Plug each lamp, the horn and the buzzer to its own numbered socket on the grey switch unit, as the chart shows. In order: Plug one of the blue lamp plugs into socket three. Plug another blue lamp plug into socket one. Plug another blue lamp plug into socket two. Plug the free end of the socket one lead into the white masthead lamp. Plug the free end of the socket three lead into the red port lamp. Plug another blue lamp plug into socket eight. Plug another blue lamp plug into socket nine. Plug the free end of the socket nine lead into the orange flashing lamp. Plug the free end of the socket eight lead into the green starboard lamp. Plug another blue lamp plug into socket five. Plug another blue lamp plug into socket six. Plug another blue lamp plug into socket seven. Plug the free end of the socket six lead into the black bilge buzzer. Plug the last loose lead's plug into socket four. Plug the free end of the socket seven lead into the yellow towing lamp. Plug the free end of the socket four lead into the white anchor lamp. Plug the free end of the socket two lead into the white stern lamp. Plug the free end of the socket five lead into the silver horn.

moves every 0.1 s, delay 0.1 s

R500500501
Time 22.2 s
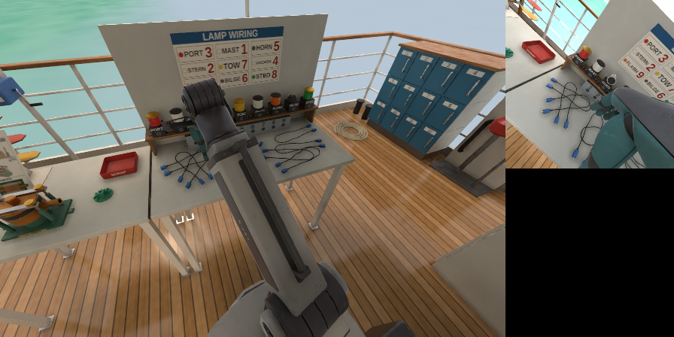C545 R460592373500600500455500589093t515490622i521603619m504605623r487605619l472601598e487559335

R500498501
R500493502e500492500
R501485502e500485501
R501478502e500478500
R500474501e500474500
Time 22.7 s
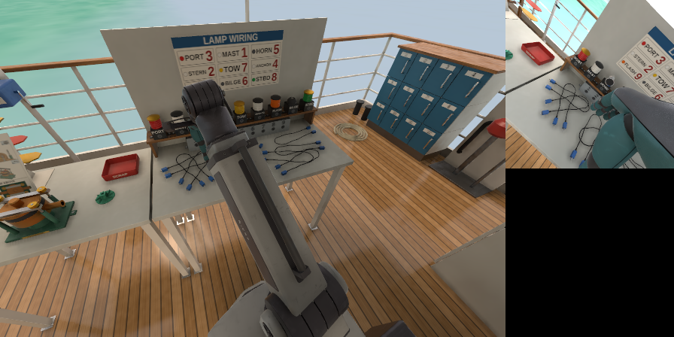C545 R460592373500600500455500589093t515490622i521603619m504605623r487605619l472601598e487560335

R500471501e499472500
R500473501e500474501
R501480502e500479501
R500481502e500481501
R500480502e500479500
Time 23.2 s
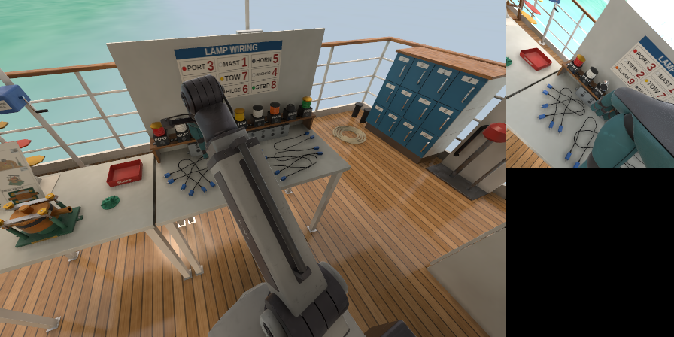C545 R460590373500600500455500589093t515490622i521603619m504605623r487605619l472601598e487558335

R500478501e500478500
R501479501e500479500
R501483501e500482500
R500490502
R500497502
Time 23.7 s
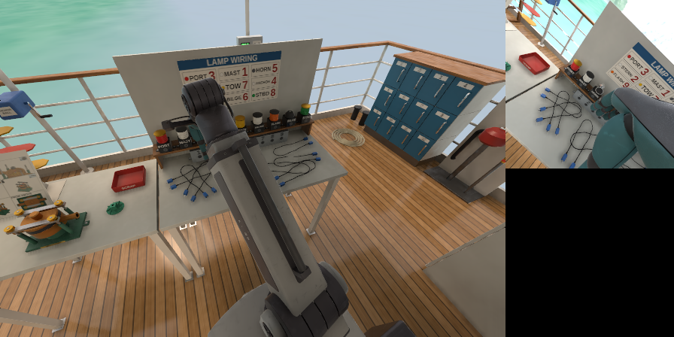C545 R460592373500600500455500589093t515490622i521603619m504605623r487605619l472601598e487559335

hold
hold
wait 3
Ri498500500m500487501r500495501l500499500
Ri496500500m500463495r500474502l501486506
Ri495500500m501441477r501442488l504458504
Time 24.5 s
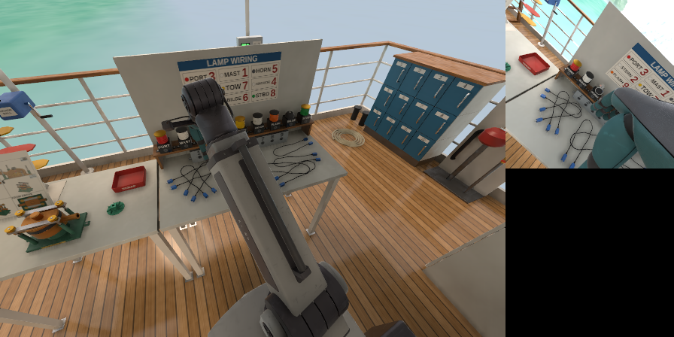C545 R460592373500600500455500589093t515490622i520603619m504599624r487603620l472601599e487558335

Rm502447467r503436465l508440486
Rm502467469r504454461l509447469
Ri499500500r503480469l507470469
Rm501496492
Rr500499495
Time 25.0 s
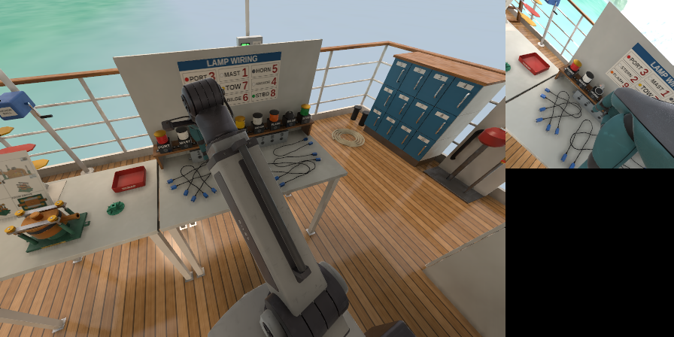C545 R460592373500600500455500589065t515490622i516603619m506537589r491533583l481534576e487558335

Rr500499497l501499497 B503501500
B513506500
Rr500499498 B527513500
Rl501500499 B539519500
Rr500500499 B546522500
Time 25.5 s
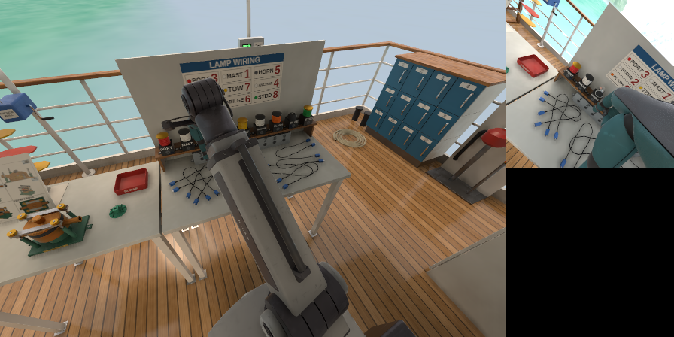C545 R459592374499600500455500589065t515490622i516603619m506537587r491531579l481532571e488558335

B548522500
B544520500
B534516500
B520509500
hold
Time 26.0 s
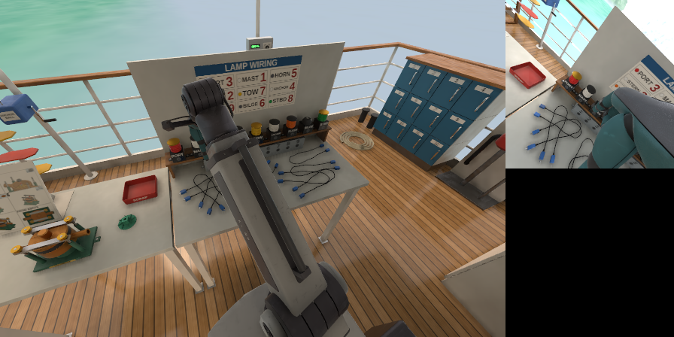C545 R460592373500600500455500589065t515490622i516603619m506537587r491531578l481532571e489558333

hold
hold
hold
hold
hold
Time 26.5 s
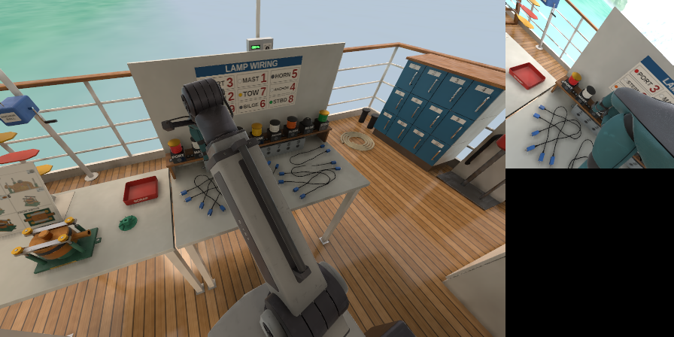C545 R460592373500600500455500589065t515490622i516603619m506537587r491531578l481532571e487558335

hold
R496504508t500502500i500499500
R491508516t500505500i500496501
R482510528t500509500i499493502
R474511539t500510500i499491503
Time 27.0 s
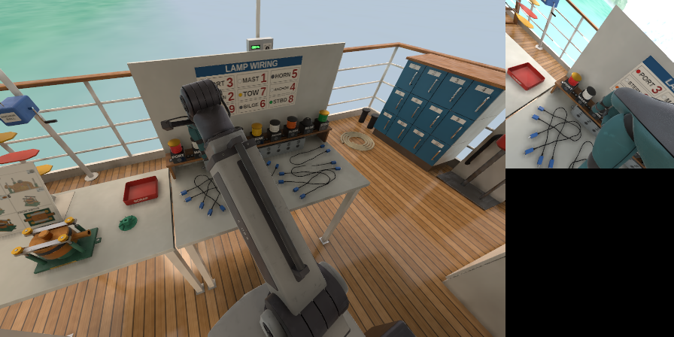C545 R457594377500600500455500589061t515493622i516601619m506537587r491531578l481532571e485559337

R469511546t500511500
R470512546500499501500t500511500i500494502
R479518535500497502500t500511500i500493501
R491525521500494504500t500509500i500491501
R506532500499492505500t500507500i500489501
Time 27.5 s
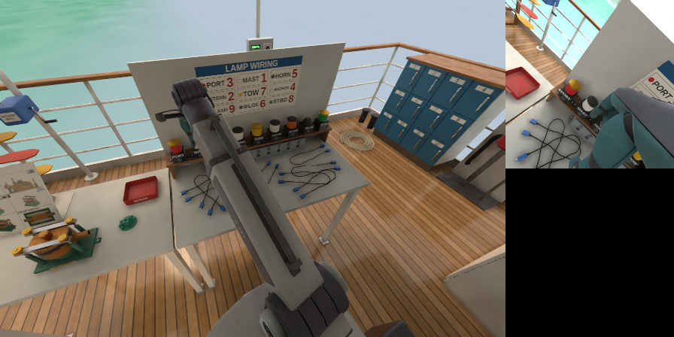C545 R443602397499600498452501588039t515509622i515589622m506537587r491531578l481532571e473563356

R517539485497489506500t500505500i500491501
R515546488495486507500t500504500i500491501
R507551500494483508500t500504500i500494500
R502553505492482509500t500505500i500493500
R501553504491481509500t500506500
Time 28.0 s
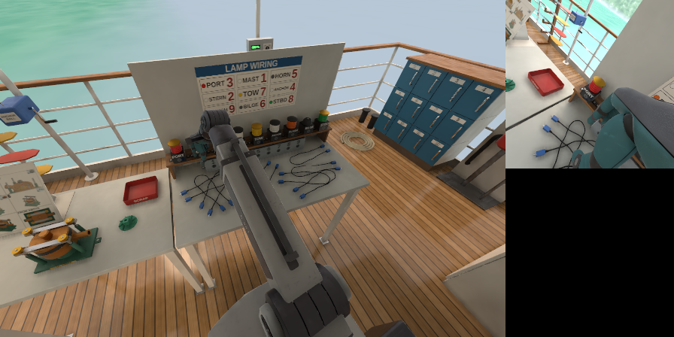C545 R447625393488599489432500573024t515517622i515576623m506537587r491531578l481532571e485583360

R499552506491480508500t500499500i500496500
R496552509491480507500t501508498i502484498m500499498r500500498l501500499
R493551514490481506500t500499500i500498500m499500500r500500499l501500500
R490550519490482505500t500503500
R489550522490482505500t500501501m500500501r500500501
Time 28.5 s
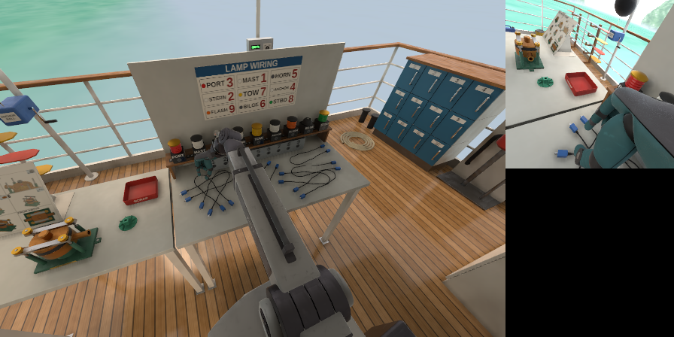C545 R445652397484593467411500545013t515523622i516565623m506536586r491531577l482532570e489607378

R488551522490483504500
R488551522491484503500t500502500
R488550520492486502500
R489545516494490501500
R491537511496494500500
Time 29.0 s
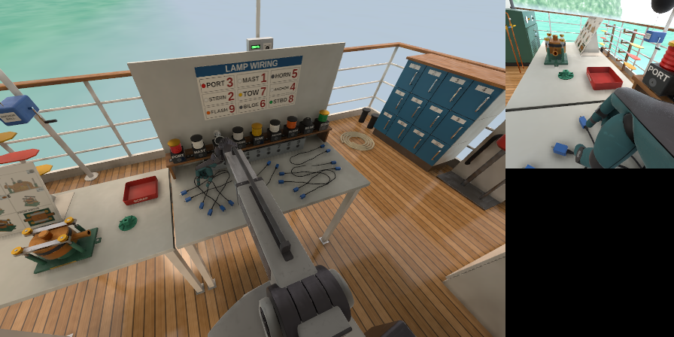C545 R438679407491585448401500517014t515524622i515570623m506536587r491531579l482532570e481634406

R494525504
R497515500
R500507499501500500500
R500502500
hold
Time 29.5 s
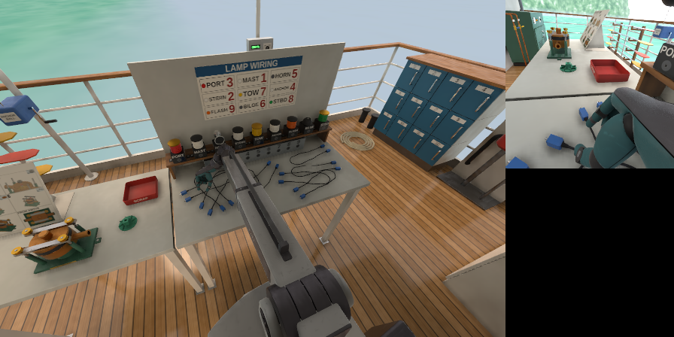C545 R436689408493584446401500513014t515524622i515570623m506536587r491531579l482532570e477645412

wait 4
R501499502
hold
R500500501
hold
hold
R499506491
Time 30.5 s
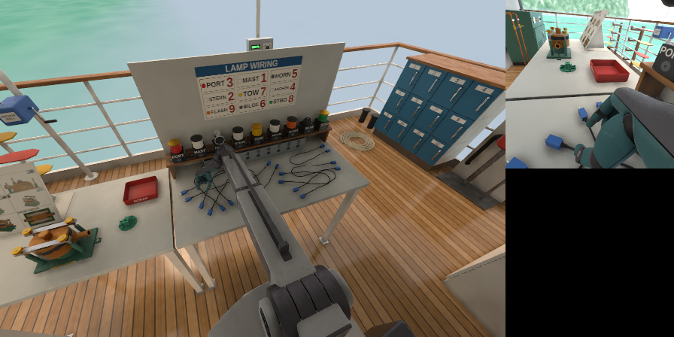C545 R436689408493584446401500513014t515524622i515570623m506536587r491531579l482532570e477645412

R498512482500499500500
R498518475
R498522474500499500500
R498522478
R498520485500499500500
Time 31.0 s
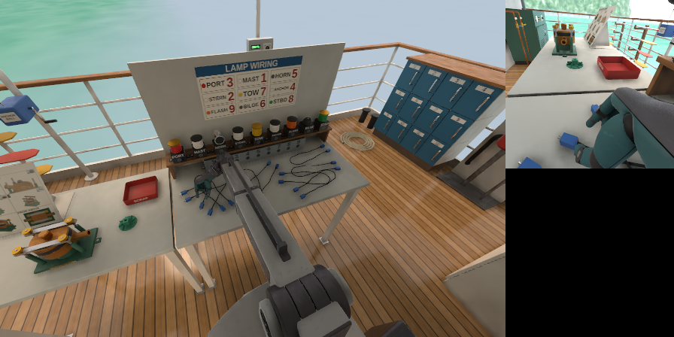C545 R435696399493584446401500512014t515524622i515570623m506536587r491531579l482532570e476651403

R499514493
R500509498
R501504500
hold
hold
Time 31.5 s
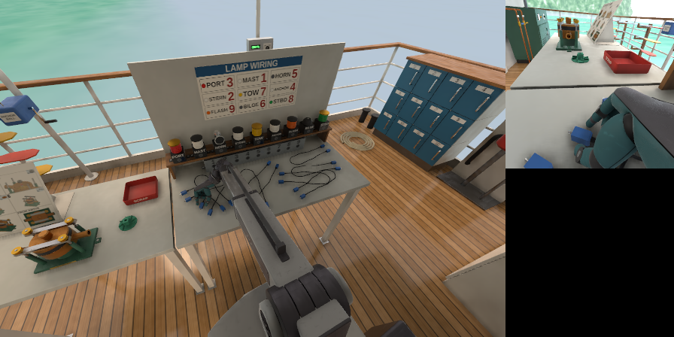C545 R434702395494584446401500511014t515524622i515570623m506536587r491531579l482532570e476657399

hold
Rt499504500i500494499
Rt500505500i501492499
Rt500505500i501494499
Rt500505500i500499500
Rt500504500
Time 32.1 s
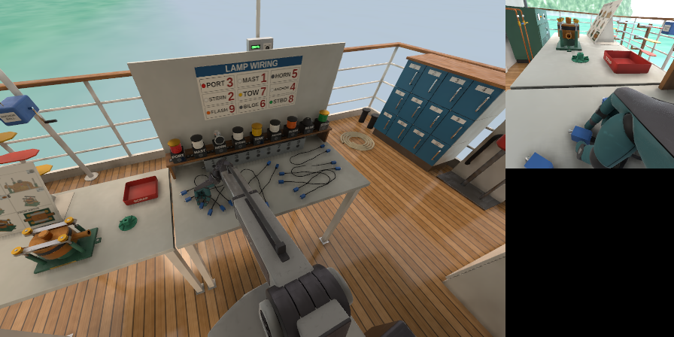C545 R435702395494584446401500511006t515529622i516563622m506536587r491531579l482532570e476657400

Rt500504500
Rt500505500i500499500
Rt499505500i500497500
Rt500505500
Rt500501499i500499500r500500499
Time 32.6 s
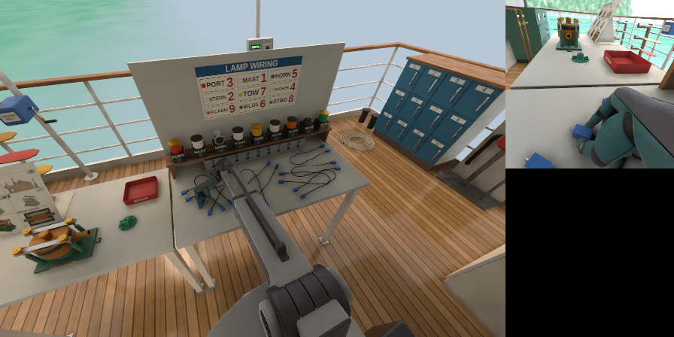C545 R435702395494584446401500511000t515535622i516564622m506536587r491531579l482532570e476657400

Rt502515493i502485496m500499498r500499497l501500499
Rt504528485i505470489m500498496r500499496l501499496
Rt506536478i508461481m500498496r500499496l502499496
Rm500498496r500499496l502499496
Rt505535479m500498496r500499496l502500496
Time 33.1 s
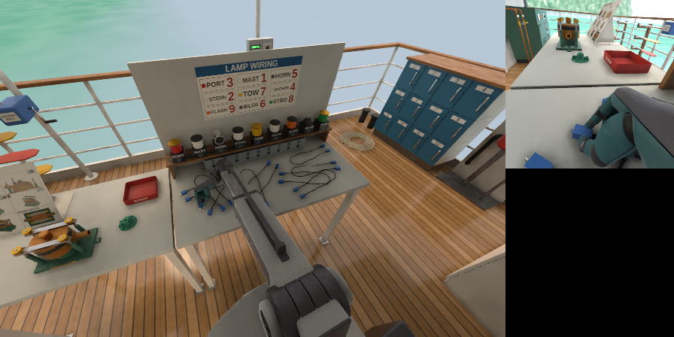C545 R435702395494584446401500511000t515537621i516562622m506534583r491530575l483531567e476657399

Rt505534480m500498496r500499496l501500496
R501496501m500499496r500499496l501499496
R502489503m501499496r500499496l501499496
R506481508499505500500m501499496r500499496
R512475515499513500500m500499496r500499496l500500498
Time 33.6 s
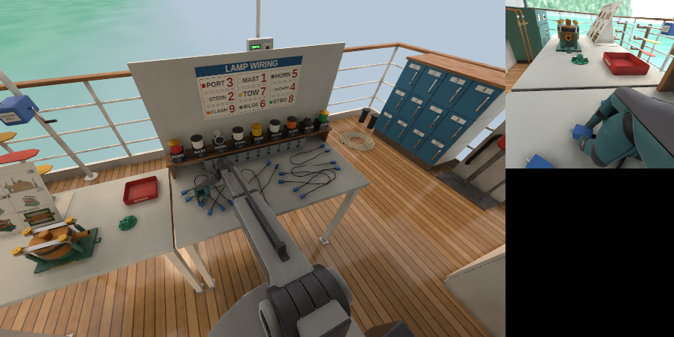C545 R435699396494584446401500512000t515537621i516562622m507532578r492529570l484530560e476655400

R518473520499521501500m500499496r500499496l500501498
R521476523499527501500
R522482524499530501500m500500497r500500497l500501499
R522486524499532501500
R522489522499534501500
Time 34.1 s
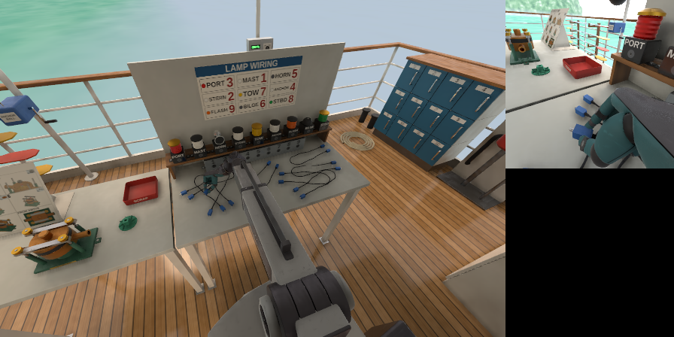C545 R444687407470583452415500553000t515537621i516562622m507532573r492528566l483531557e490645396

R522491521499534500500m500501498r500501498
R522493520500534500500
R520494520500534501500
R520496519500534501500
R520498519501534501500
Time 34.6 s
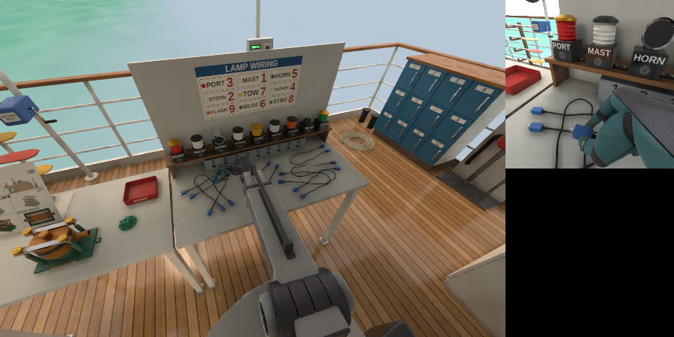C545 R454683419446581477462501592000t515537621i516562622m507533571r492529565l483531557e501641383

R520499518501534501500
R520501518500535500500
R519502518501535500500
R519503518501534501500
R518504519501533501500
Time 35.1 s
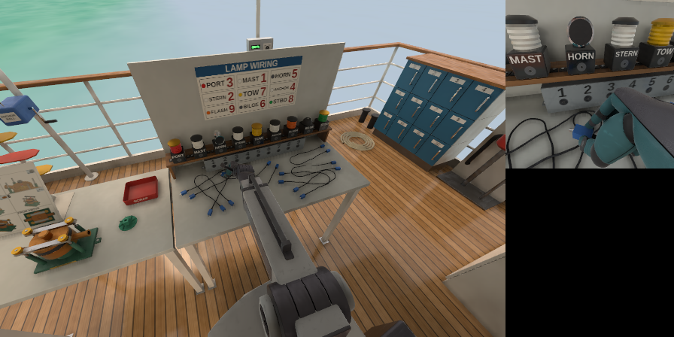C545 R465683430441580513523501597000t515537621i516562622m507533571r492529565l483531557e499640373

R518506520501534500500
R518508521502534500500
R519509523502534500500
R518512525502533500500
R516515527501532500500
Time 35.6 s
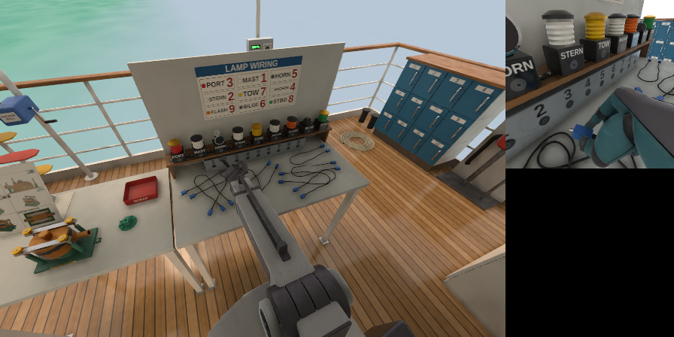C545 R476686441458578546575501567000t515537621i516562622m507533571r492529565l483531557e489644374

R512516528501527499500
R508516528501520499500
R503514524501512499500
R499510517
R498506509
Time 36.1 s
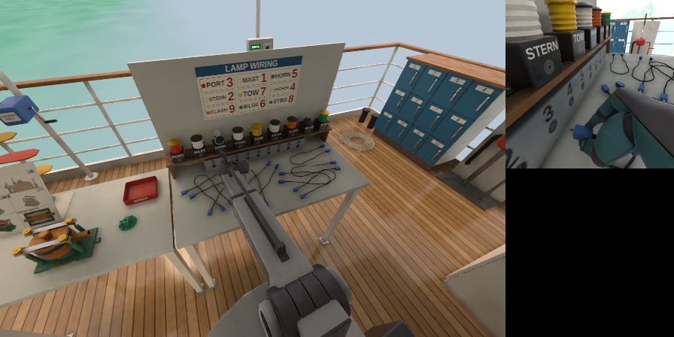C545 R481693455477577559593500536000t515537621i516562622m507533571r492529565l483531557e478651390

hold
hold
Rt507534480m500500499r500500498l501500500
hold
hold
R500500501500501500500
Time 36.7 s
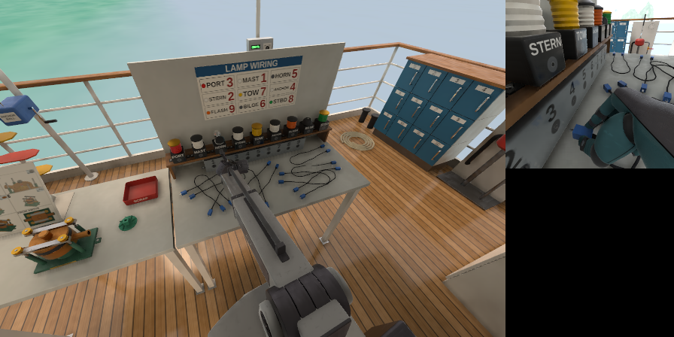C545 R481694456478578559593500535000t515537621i516561622m507533570r492529564l483531556e477653392

hold
hold
hold
R498501505498502500500
R496502510497504499500
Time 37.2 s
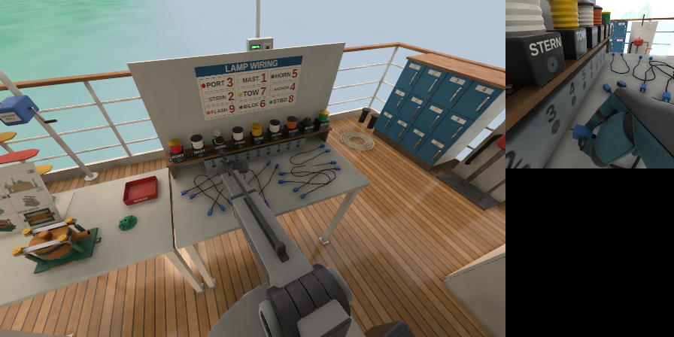C545 R481694457478578559594500534000t516537621i516561622m507533570r492529564l483531556e477653392

R495502512496505499500
R495501511497504499500
R496500510498503499500
R497500508
R498500507500500500500
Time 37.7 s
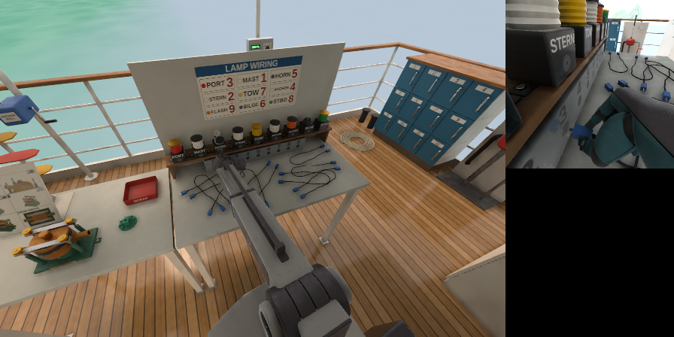C545 R478695462484581556596500528000t516537621i516561622m507533570r492529564l483531556e472652400

R498500506
R499500504
R499500504
hold
hold
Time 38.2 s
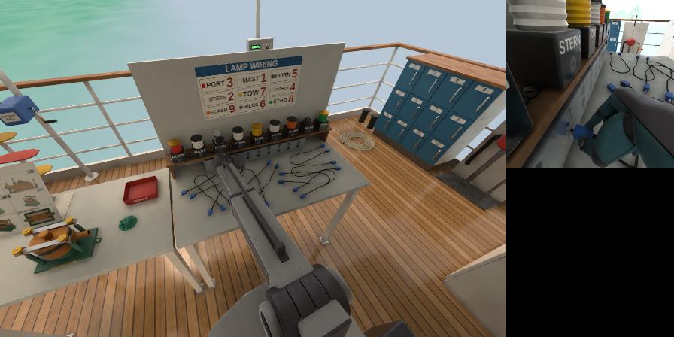C545 R478695464484581556596500528000t515537621i516562622m507533570r492529564l483531556e471652403

R500501502
hold
hold
hold
R499501503
R498501503
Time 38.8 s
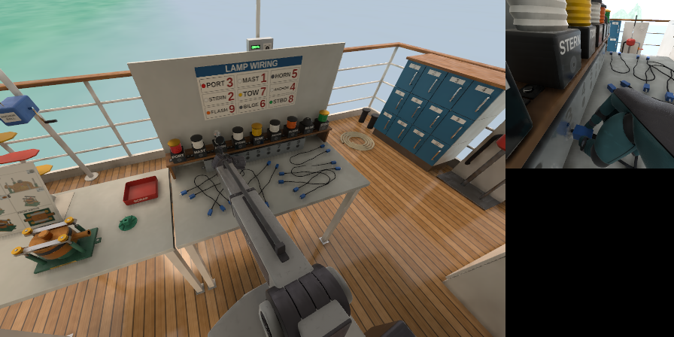C545 R478695464484581556596500528000t515537621i516561622m507533570r492529564l483531556e471652403

R497501504
R496501506
R496501506
R497501507
R497502508
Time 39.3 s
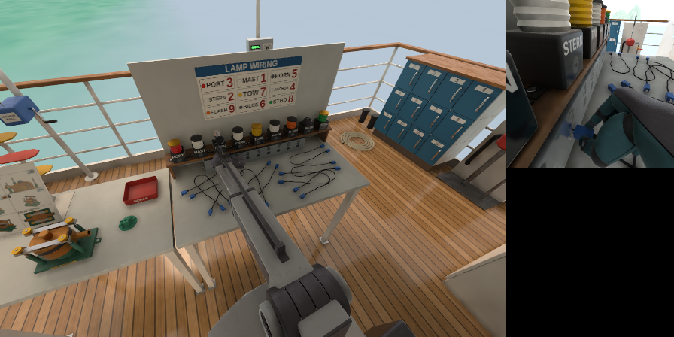C545 R477695465484581556596500528000t514538621i516562622m507533570r492529564l483531556e470652404

R496502508
R496502508t510533481
R496502507
R497501507
Rt508534479
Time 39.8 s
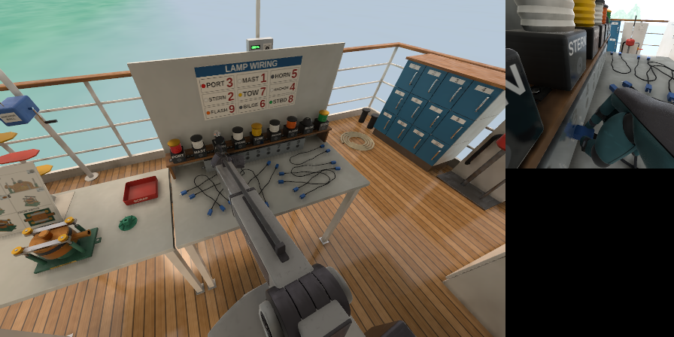C545 R477695466484581556596500527000t513538621i516562622m507533570r492529564l483531556e469652406

R498501504
R499501501
R500501500
R500501499
R500501499
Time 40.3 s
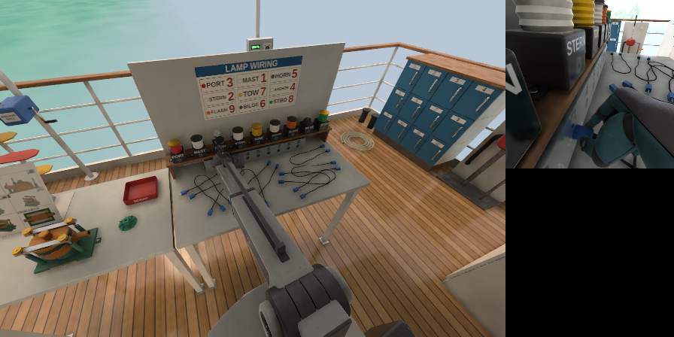C545 R477695465484581556596500528000t514538621i516562622m507533570r492529564l483531556e470652404

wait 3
R500500501t502519492i503479494r500500499
Rt499500500i499500500r500500499
R500500501t500499500i500501500r499500500
R500498500r499500500
R500493494t501500499r500500499
